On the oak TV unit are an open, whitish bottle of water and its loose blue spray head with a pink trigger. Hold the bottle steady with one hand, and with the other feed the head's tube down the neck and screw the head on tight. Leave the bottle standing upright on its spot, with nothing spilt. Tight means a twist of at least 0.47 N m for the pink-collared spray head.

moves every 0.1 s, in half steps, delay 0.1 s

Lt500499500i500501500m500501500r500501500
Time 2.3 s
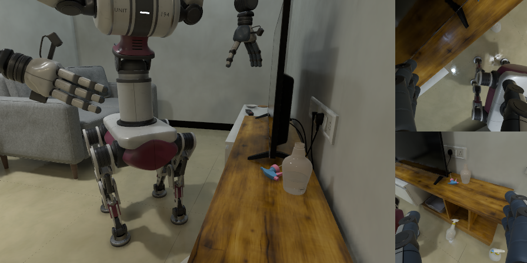C516 R442518392589539525529497404126t500425645i523574647m500574647r477574647e357431408 L549501512500600500413500451126t500576645i523426647m500426647r477426647e511375499

L499506493500508500500t500491500i500509500m500509500r500509500
L499516483501520502500t500488500i500512500m500512500r500512500
L500528472501532502500t500489500i500511500m500511500r500511500
L502538460501544502500t500491500i500511500m500511500r500511500
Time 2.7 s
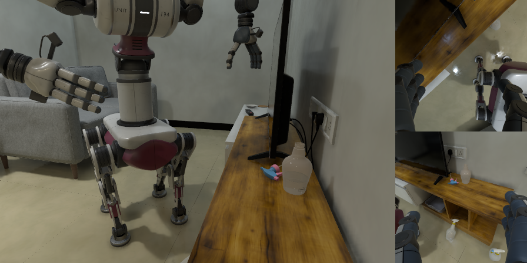C516 R442518392589539525529497404126t500425645i523574647m500574647r477574647e357431408 L549505508499600501407500463110t500565645i523438647m500438647r477438647e514376498

L503546452501556502500t500493500i500511500m500511500r500511500
L502552445502564503500t500494500i500511500m500511500r500511500
L500556442501566504500t500494500i500511500m500511500r500511500
L497554438500568503500t500493499i500511500m500511500r500511500
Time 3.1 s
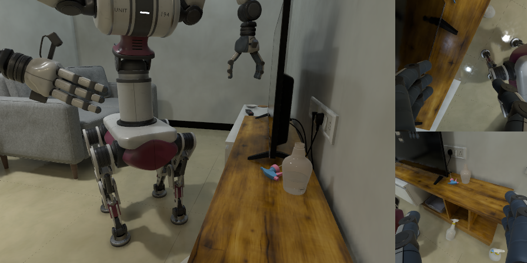C516 R442518392589539525529497404126t500425645i523574647m500574647r477574647e357431408 L549516497498600503400498507090t500558646i523450647m500450647r477450647e522383493

L496552437500568503500t500492499i500510500m500510500r500510500
L493550434500568503500t500491500i500504500m500504500r500504500
L492548432498570504500t500491500i500503500m500503500r500503500e506544462
L489546432497570502500i500500499m500500499r500500499
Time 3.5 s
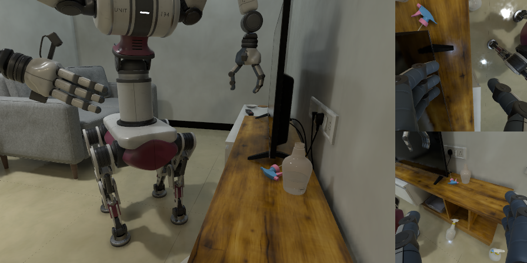C516 R442518392589539525529497404126t500425645i523574647m500574647r477574647e357431408 L548525485497600505413495549074t500550645i523458647m500458647r477458647e525390487

L488544433497568502500t500494499i500506499m500506499r500506499
L489544432497568502500t500498500i500501500m500501500r500501500
L492544432497568502500i500501500m500501500r500501500
L495544435497568502500t500488499i500505500m500505500r500505500
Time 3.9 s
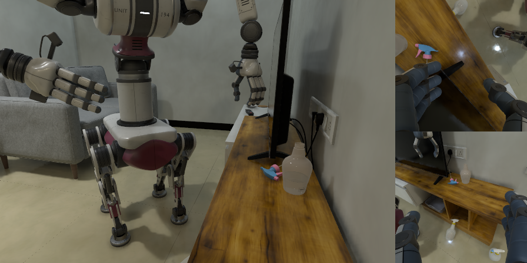C516 R442518392589539525529497404126t500425645i523574647m500574647r477574647e357431408 L546536469498600505454495588066t500545645i523461646m500461646r477461646e524403478

L497546438497568500500t500497500i500499500m500499500r500499500
L501546440496568498500
L505548442498568497500
L510548448498568497500
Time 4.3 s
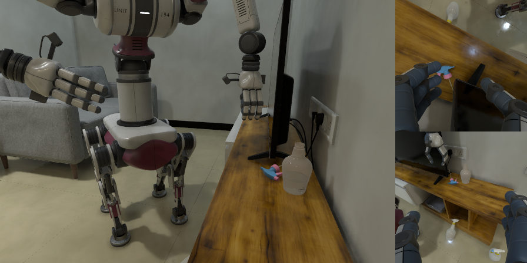C516 R442518392589539525529497404126t500425645i523574647m500574647r477574647e357431408 L545544458500600504496496600062t500540645i523461646m500461646r477461646e524410474

L517552454499568496500
L529556459501568494500
L538558470503564490500
L544558478503560490500
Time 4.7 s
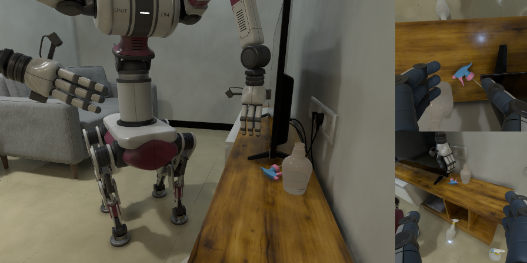C516 R442518392589539525529497404126t500425645i523574647m500574647r477574647e357431408 L551557448506600504549494587063t500541645i523460646m500460646r477460646e526427469

L546554484504554489500
L547552491504548489500e503562495
L542544495505542491500
L535538495504536492500
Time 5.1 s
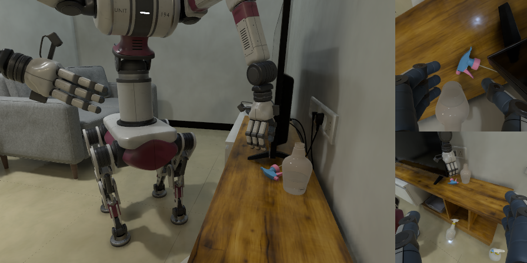C516 R442518392589539525529497404126t500425645i523574647m500574647r477574647e357431408 L561568445514599504577487563063t500541645i523460646m500460646r477460646e527439468

L530530496502528493500
L523524497501520494500
L513514497502512496500
L504506499502506499500
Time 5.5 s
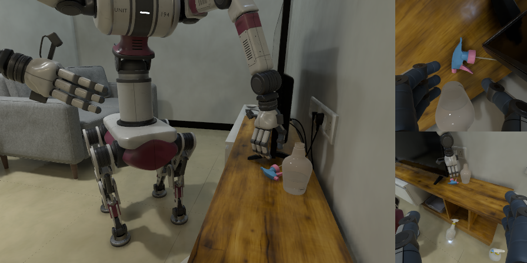C516 R442518392589539525529497404126t500425645i523574647m500574647r477574647e357431408 L566573444518598503585483550063t500541645i523460646m500460646r477460646e529446469

hold
hold
hold
L499504498
L498516497
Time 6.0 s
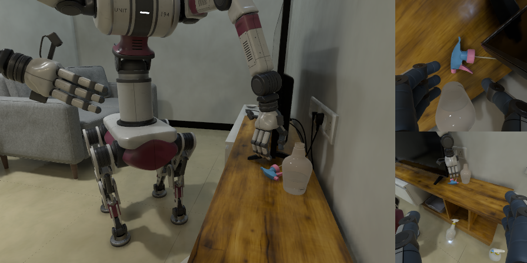C516 R442518392589539525529497404126t500425645i523574647m500574647r477574647e357431408 L566574444518598503585483549063t500541645i523460646m500460646r477460646e529446469

L495534494500502503500e519532511
L495548491e532548521
L505554493e536558525
L515548496e531556526
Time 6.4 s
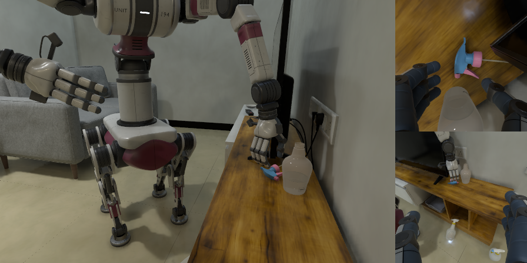C516 R442518392589539525529497404126t500425645i523574647m500574647r477574647e357431408 L565583443517598503586484548063t500541645i523460646m500460646r477460646e534456472

L522538498499498498500e524546524
L517522499498498497500e515528516
L507508499
hold
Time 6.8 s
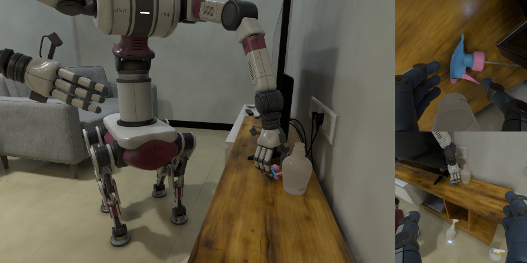C516 R442518392589539525529497404126t500425645i523574647m500574647r477574647e357431408 L569588442518598502585483549063t500541645i523460646m500460646r477460646e537462476

hold
L502514503500498500500t500499500
L505524503t500496499i500502500m500502500r500502500
L505528503t500499500i500500501m500500501r500500501
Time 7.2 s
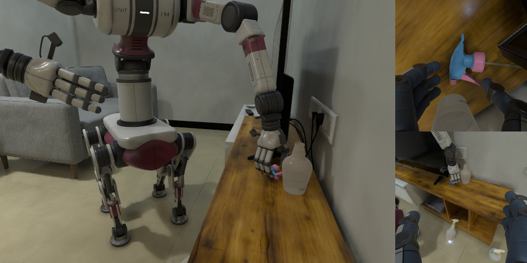C516 R442518392589539525529497404126t500425645i523574647m500574647r477574647e357431408 L569591443518598503585483550062t500541645i523460646m500460646r477460646e537465476

L506522501t500496500i500502500m500502500r500502500
L503512500502500499500t500500501i500501500m500501500r500501500
L500504500t500501500
Lt500501500
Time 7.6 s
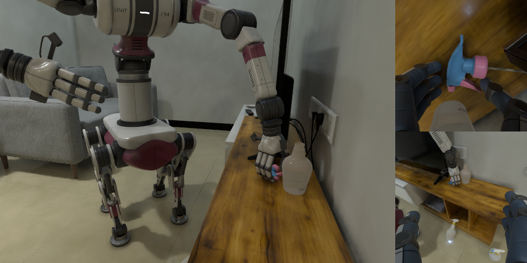C516 R442518392589539525529497404126t500425645i523574647m500574647r477574647e357431408 L570594443519598503585482550060t500539645i523462647m500462647r477462647e537469478

Lt500496500i500504500m500504500r500504500
Lt500495500i500505500m500505500r500505500
Lt500495500i500505500m500505500r500505500
Lt500495500i500505500m500505500r500505500
Lt500495500i500505500m500505500r500505500
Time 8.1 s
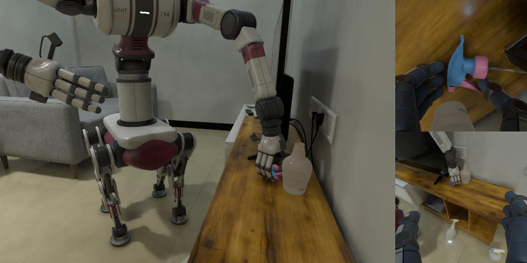C516 R442518392589539525529497404126t500425645i523574647m500574647r477574647e357431408 L570594443519598503585482550050t500535645i523467647m500467647r477467647e537469477

Lt500495500i500505500m500505500r500505500
Lt500495500i500505500m500505500r500505500
Lt500494500i500505500m500505500r500505500
Lt500494500i500505500m500505500r500505500
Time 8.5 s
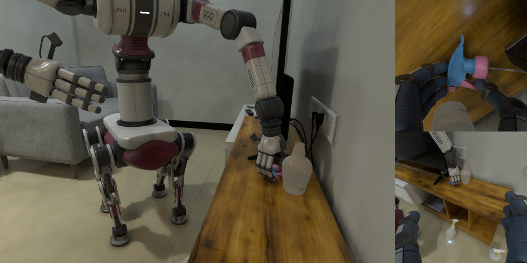C516 R442518392589539525529497404126t500425645i523574647m500574647r477574647e357431408 L570594443519598503585482550041t500530645i523472647m500472647r477472647e537469477

Lt500494500i500505500m500505500r500505500
Lt500494500i500505500m500505500r500505500
Lt500494500i500505500m500505500r500505500
Lt500494500i500501500m500500499r500505500
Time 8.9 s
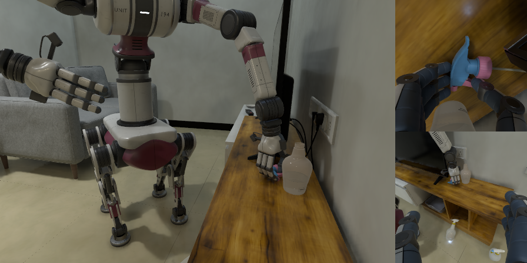C516 R442518392589539525529497404126t500425645i523574647m500574647r477574647e357431408 L570594443519598503585482550030t500524646i523477647m500476647r477478647e537469477

Lt500494500i500499500m500499500r500505500
Lt500493499r500505500
Lt500492499r500500499
Lt500492499
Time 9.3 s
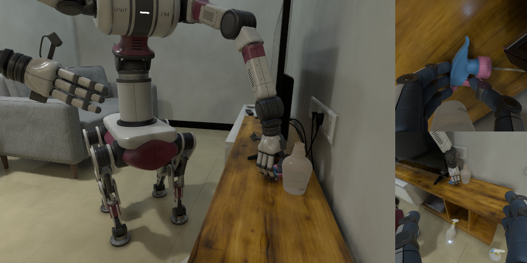C516 R442518392589539525529497404126t500425645i523574647m500574647r477574647e357431408 L570593443519598503585482550029t500521646i523476647m500475647r477480647e537469477

Lt500492499
Lt500492499
Lt500491498r500499500
hold
Lt500491498
hold
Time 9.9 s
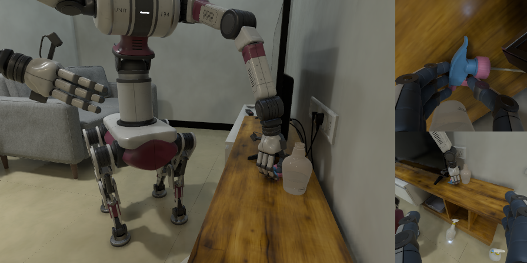C516 R442518392589539525529497404126t500425645i523574647m500574647r477574647e357431408 L570593443519598504585482550027t500518646i523475647m500473647r477478646e537469477

hold
Lt500491498
hold
Lt500495498
Lt500492497i500504499m500504499r500502500
Lt500489495i500505498m500506498r500504499
Lt500487495i500506498m500507498
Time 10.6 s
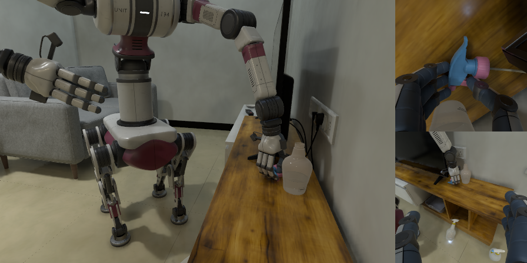C516 R442518392589539525529497404126t500425645i523574647m500574647r477574647e357431408 L570593443519598504585482550025t500517646i523475647m500474647r477478646e537469477

Lr500504499
hold
hold
L485502491
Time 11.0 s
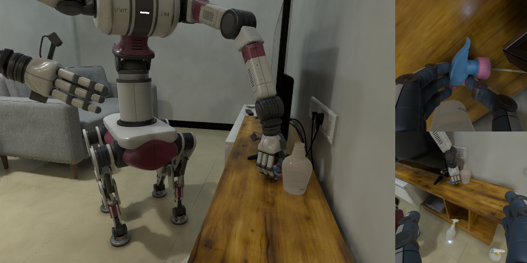C516 R442518392589539525529497404126t500425645i523574647m500574647r477574647e357431408 L570593443519598504585482550022t500515645i523476646m500475647r477479646e537469477

L471500482
L459500474
L455500472
L451500470
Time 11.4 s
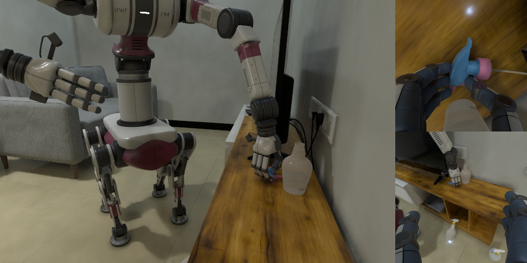C516 R442518392589539525529497404126t500425645i523574647m500574647r477574647e357431408 L562593439519598503585482550021t500514645i523477646m500475647r477479646e532469474

L448500467t500494498i500502500m500504499r500502499
L454500468
L460500468
L468502469
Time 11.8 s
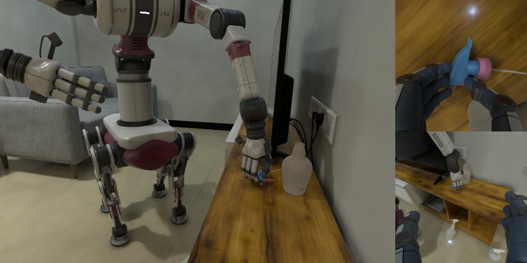C516 R442518392589539525529497404126t500425645i523574647m500574647r477574647e357431408 L553593432519598503585482550021t500514645i523477646m500475647r477478646e525470471

L472502471
L477500475498500501500
L480500478
L484500480
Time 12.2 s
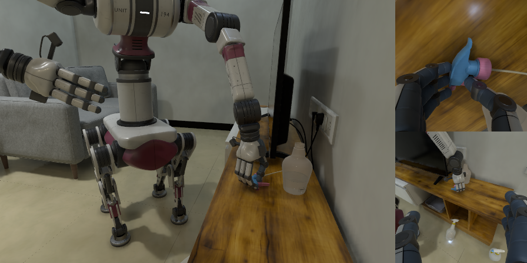C516 R442518392589539525529497404126t500425645i523574647m500574647r477574647e357431408 L547593426518598503585483550021t500514645i523477646m500475647r477479646e522473471

L488502484
hold
hold
L500500500
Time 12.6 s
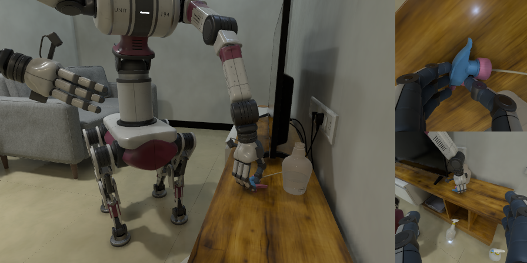C516 R442518392589539525529497404126t500425645i523574647m500574647r477574647e357431408 L546593424518598503585483550021t500514645i523477646m500475647r477479646e520475471

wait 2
Lt500497499i500501500m500502500r500501500
Lt500501500i500501500m500501500r500501500
Lt500502500i500498500m500499500r500498500
Lt500503500i500497500m500497500r500497500
L500502500t500504500i500495500m500496500r500495500
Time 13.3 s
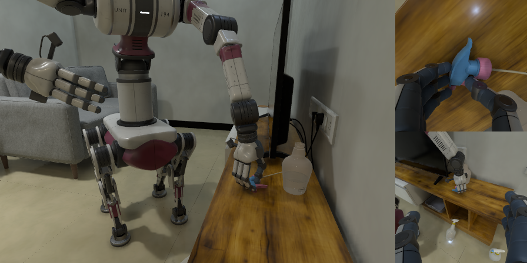C516 R442518392589539525529497404126t500425645i523574647m500574647r477574647e357431408 L546593424518598503585483550023t500515645i523476646m500474647r477478646e520474471

Lt500511500i500494500m500494500r500493500
Lt500515500i500497500m500497500r500496501
Lt500515500i500501500m500501500r500500501
Lt500509500i500503500m500504500
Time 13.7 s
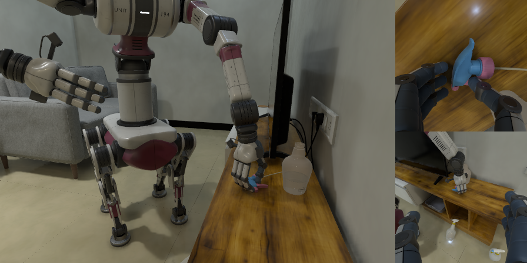C516 R442518392589539525529497404126t500425645i523574647m500574647r477574647e357431408 L546593424518598503585483550036t500523645i523471647m500469647r477472646e520475471

Lt500502500m500504500r500502500
L499488498t500502500i500498500m500499500r500497500
L494468499t500501500
L492452499502506499500i500497500
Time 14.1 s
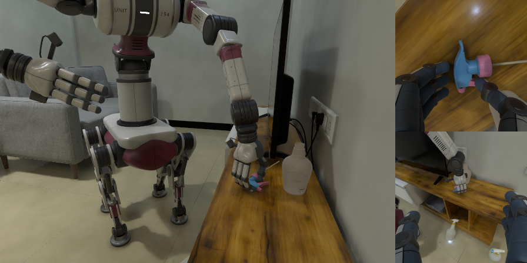C516 R443518392589539525529497404126t500425645i523574647m500574647r477574647e357431408 L546592424518598503585483550041t500531645i523472647m500472647r477472647e520470470

L493448501504518499500
L498458504508534497500
L503474508510552497500
L507484509512564496500
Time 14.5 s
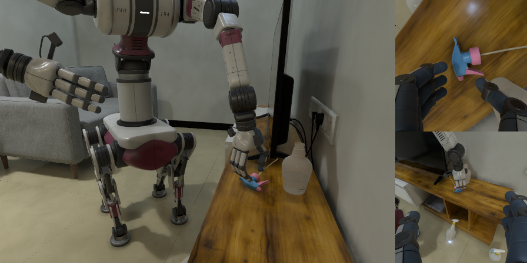C516 R442518392589539525529497404126t500425645i523574647m500574647r477574647e357431408 L545583424520598503590480538043t500532645i523470647m500470647r477470647e520460467

L510488510512568496500
L510488510513568494500
L509488511513568494500
L510488513512568496500
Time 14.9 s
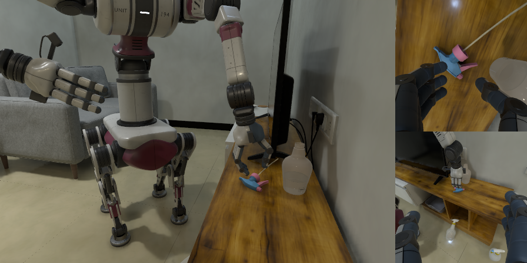C516 R442518392589539525529497404126t500425645i523574647m500574647r477574647e357431408 L547580426524597500596476490044t500532645i523470647m500470647r477470647e521455466

L514488514512568496500
L519492521512566496500
L526492526512564496500
L529494530512558496500
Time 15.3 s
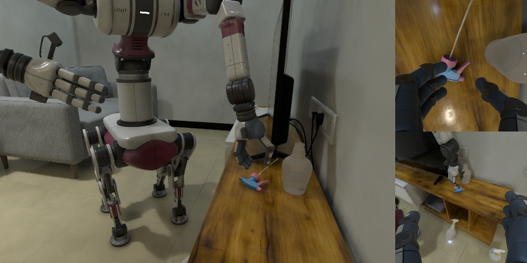C516 R442518392589539525529497404126t500425645i523574647m500574647r477574647e357431408 L550577430527596495575476438044t500532645i523470647m500470647r477470647e524449467

L528494529509552495500
L523498525508546497500
L520498522508538497500
R500500500 L516498518506530498500
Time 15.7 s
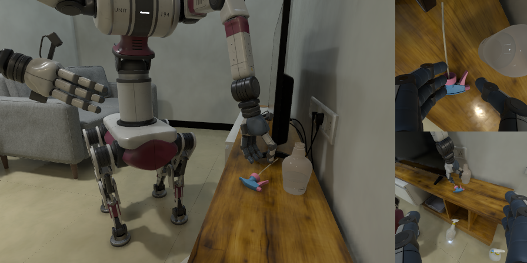C516 R442518392589539525529497404126t500425645i523574647m500574647r477574647e357431408 L555576435527596492549479416044t500532645i523470647m500470647r477470647e525447467

L513496513504524499500
L509498508503516498500
hold
L501500502500502500500
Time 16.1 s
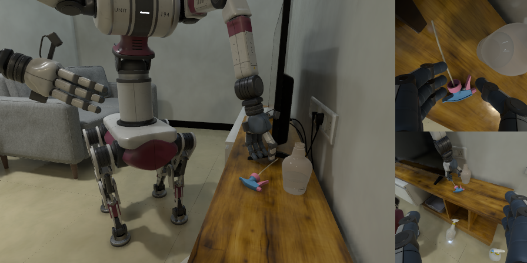C516 R442518392589539525529497404126t500425645i523574647m500574647r477574647e357431408 L558576438528596490532481407044t500532645i523470647m500470647r477470647e526446467

L500500500
hold
L499502498500498500500t500495500i500504500m500505500r500505500
L498506501503490500500i500505500m500506500
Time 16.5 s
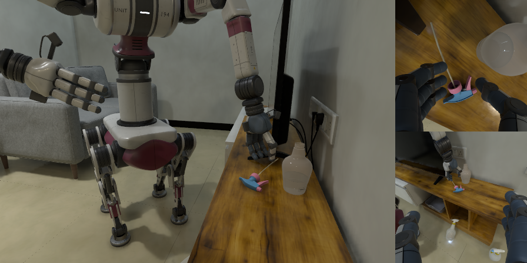C516 R442518392589539525529497404126t500425645i523574647m500574647r477574647e357431408 L558576438527596490531481407044t500532645i523470647m500470647r477470647e526446467

L498512504505484503500t500495500i500505500r500505500
L497520505507478505500t500495500i500505500m500505500r500505500
L495522504507472505500t500497499i500501499m500502499r500502499
L494524505508470504500t500497500i500502500m500502500r500502500
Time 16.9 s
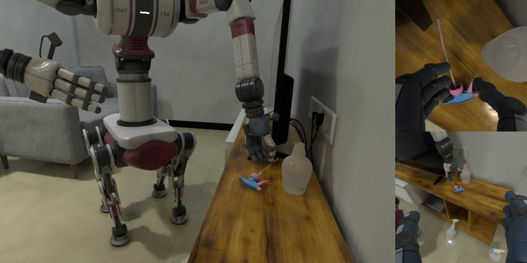C516 R442518392589539525529497404126t500425645i523574647m500574647r477574647e357431408 L558578439526596495541485410033t500526645i523476647m500476647r477476647e531448470

L495524504508470507500t500497500m500502500r500502500
L495526507508472507500t500499500m500501500r500501500
L498526507507474505500t500497500m500502500r500501500
L501528507504484502500i500503500m500503500r500503500
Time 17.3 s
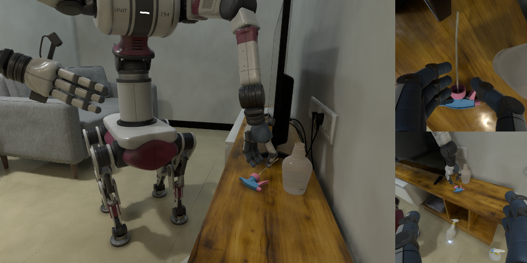C516 R442518392589539525529497404126t500425645i523574647m500574647r477574647e357431408 L556584440522597508562493422027t500523645i523477646m500478647r477478647e536459474

L505530509501492502500i500501500m500502500r500501500
L505530509t500495498i500503499m500503499r500503499
L505526506500498500500t500499500i500501500m500501500r500501500
L502514503t500496499i500502499m500502499r500502499
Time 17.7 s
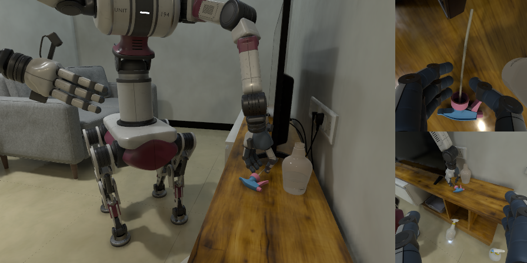C516 R442518392589539525529497404126t500425645i523574647m500574647r477574647e357431408 L557590442520597510567494426021t500520644i523479646m500481646r477480646e536466476

L501506502t500500501i500499500m500500501r500499500
Lt500497500i500501500m500502500r500501500
L500500500t500502501i500501501m500499501r500500501
Lm500499500
Lt500500501i500499500m500501500r500499500
L502500499t500496499i500501499m500503499r500501499
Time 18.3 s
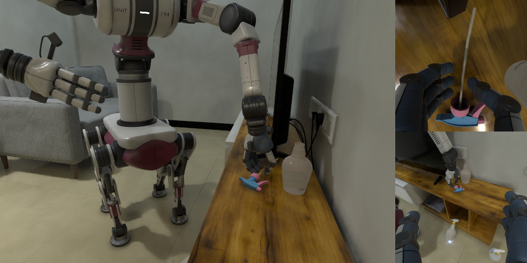C516 R442518392589539525529497404126t500425645i523574647m500574647r477574647e357431408 L557591442520597510567494426020t500520645i523481647m500481647r477481647e536466476

Lt500497500i500503500m500504500r500504500
Lt500495500i500504500m500505500
Lt500496500m500504500r500504500
Lt500495500i500504500m500505500r500505500
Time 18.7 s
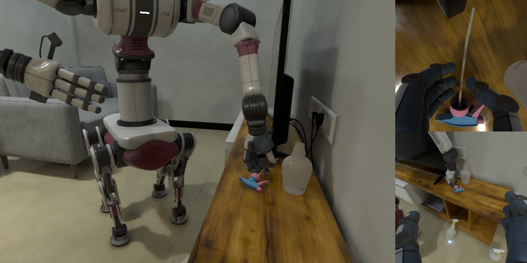C516 R442518392589539525529497404126t500425645i523574647m500574647r477574647e357431408 L558591442520597510567494426012t500516645i523483646m500486647r477484647e536466476

Lt500495500i500504500m500505500r500505500
Lt500496500i500504500m500505500r500504500
Lt500495500i500504500m500505500r500505500
Lt500495500i500504500m500505500r500505500
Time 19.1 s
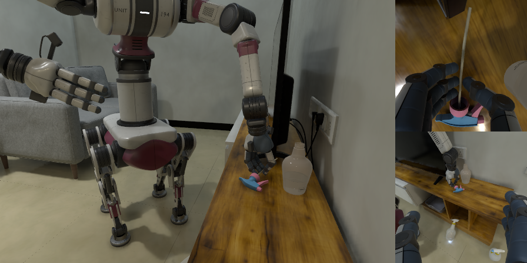C516 R442518392589539525529497404126t500425645i523574647m500574647r477574647e357431408 L558591442520597510567494426002t500511645i523488646m500491647r477490646e536466476

Lt500501500i500504500m500501500r500505500
Lt500501500i500504500m500500499r500505500
Li500505500r500500499
Li500505500
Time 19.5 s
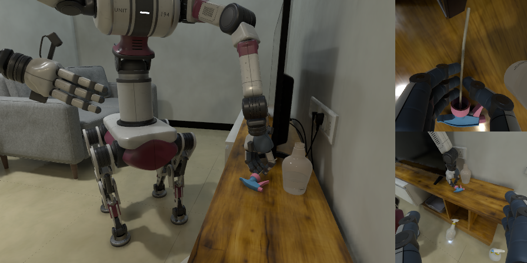C516 R442518392589539525529497404126t500425645i523574647m500574647r477574647e357431408 L558591442520597510567494426002t500512646i523492647m500492647r477493647e536466476

Lt500495498i500500499m500503499r500502499
Lt500491497i500500499m500505499r500505499
Lt500489495i500501498m500506498r500508498
Li500503499
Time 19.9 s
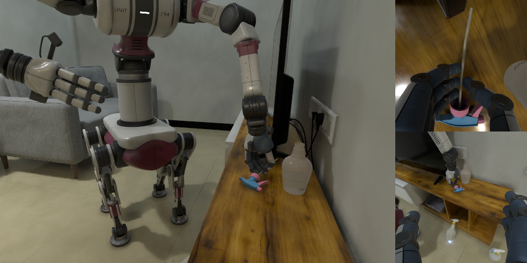C516 R442518392589539525529497404126t500425645i523574647m500574647r477574647e357431408 L558591442520597510567494426000t500510645i523491646m500493647r477493647e536466476

Lt500491496i500505498r500506498
Lr500505498
hold
hold
R511502504493492498500t500508500i500492500m500492500r500492500 L491484492
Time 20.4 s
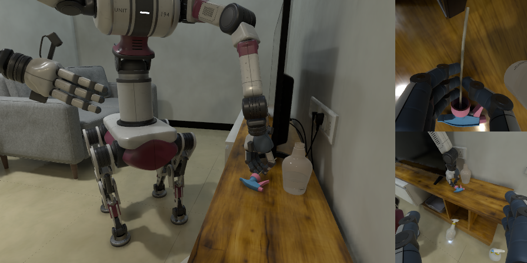C516 R442518392589539525529497404126t500425645i523574647m500574647r477574647e357431408 L558591442520597510567494426000t500510645i523492646m500493646r477494647e536466476

R523506510485482494500t500512500i500488500m500488500r500488500 L482468484
R537510514478472492500i500489500m500489500r500489500 L471456477495498504500
R545512518474466490500t500509499i500490499m500490499r500490499 L463458476488494507500
R552512520468462489500t500507499i500489499m500489499r500489499 L456464474477492513500
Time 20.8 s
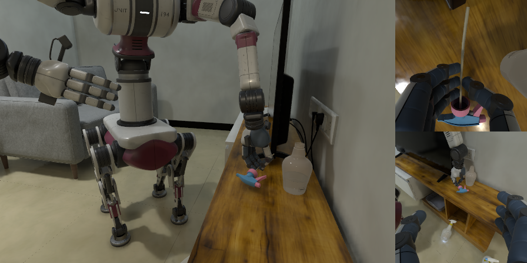C516 R449520395585538536545482413106t500437645i523560647m500560647r477560647e364434405 L552584438518598507569492428000t500510645i523492646m500493646r477494647e535457473

R553512522464458487500t500506500i500489500m500489500r500489500 L449472474469488519500
R553508522464456487500t500507500i500488500m500488500r500488500 L447476475466486522500
R551506519464454487500t500507500i500487500m500487500r500487500 L449478474465486523500
R546504517466454489500t500508500i500488500m500488500r500488500 L447478475465486523500
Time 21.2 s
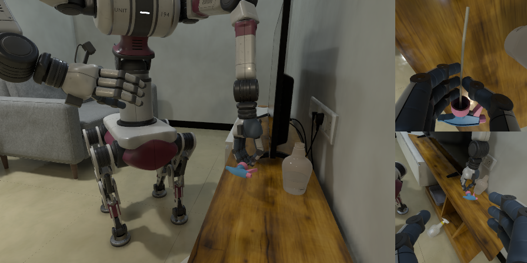C516 R459522399576542550564460435087t500443645i523548647m500548647r477548647e374436403 L542579433506599487575487435000t500510645i523492646m500493646r477494647e536449472

R542500515467454491500t500509500i500488500m500488500r500488500 L447478478466486522500
R537496511467452491500t500510500i500489500m500489500r500489500 L447476478466486522500
R533494509467452493500t500511500i500495500m500495500r500495500 L448476480465486523500
R533492509467452493500t500511500i500496500m500496500r500496500 L448476483465484523500
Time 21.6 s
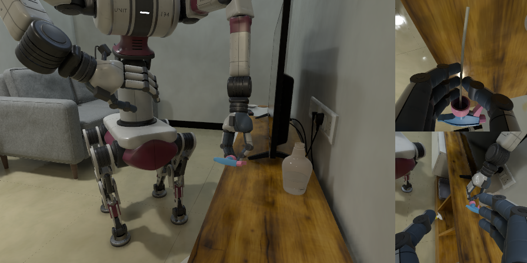C516 R468522402557553563578442478062t500454645i523533647m500533647r477533647e392435402 L529573427491591460585486449000t500510645i523492646m500493646r477494647e531443470

R534492511468452492500t500510500 L446474484465484520500
R536492510468450492500i500499500m500499500r500499500 L448474485465484520500
R539492510468450492500t500507498i500494499m500494499r500494499 L447474488465484520500
R542492510468452492500t500503500i500499500m500499500r500499500e573478521 L447472494465482520500
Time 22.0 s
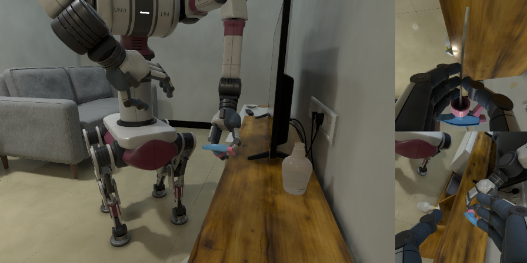C516 R475520404536565566575437521050t500463645i523531646m500531646r477531646e405432404 L518567424485577437592488463000t500510645i523492646m500493646r477494647e529444469

R543494512469452494500t500506499i500497500m500497500r500497500e573480524 L445468498467482519500
R546494512469450494500t500515497i500494499m500494499r500494499e570484526 L448468503467482516500e513528507
R548496513469450494500t500502500i500501500m500501500r500501500e568486531 L453470505467482516500
R550494511471452492500 L457472506470484514500t500492497m500506498
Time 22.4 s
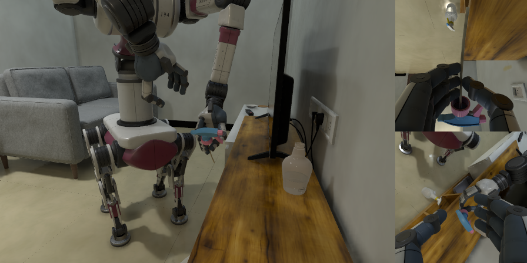C516 R484519407517578560557443559036t500472643i523527646m500527646r477527646e421429410 L507560424486558419597493478000t500510645i523492646m500493646r477494647e531449470

R548494513471454492500 L461474508474486513500
R543496512474458493500 L467476506477488510500
R539496510478464495500 L472480507482490509500
R532498508482470496500 L477484506485492507500
